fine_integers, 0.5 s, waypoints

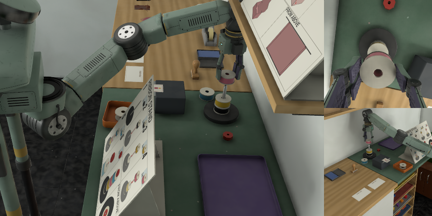R 842 121 179, 0 0 -100, -100 -8 0, 56. Base. Camera 339 -1027 910, 19 79 -59, 98 -19 5
84193,12148,17854,23115,-21270,11,5563,0,0,0

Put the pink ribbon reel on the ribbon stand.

84235,12050,15440,23127,-21269,26,5324,6,0,0
